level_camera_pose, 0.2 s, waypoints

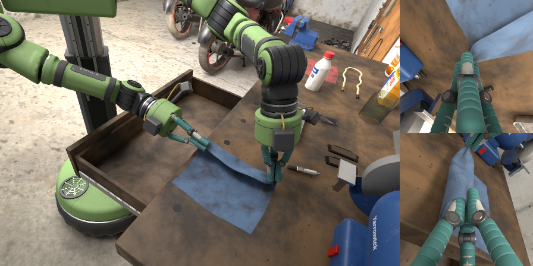R 61 378 372, 85 14 -51, -3 -95 -31, 4. L 209 371 291, 22 93 -28, -76 34 55, 4. Camera 1315, 9 68 73, 99 -13 0
R515594343585514449497405469004 L552593323522593472424534555004

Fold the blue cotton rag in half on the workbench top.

R515595344585514449497405469000 L553594324523593473424534555002
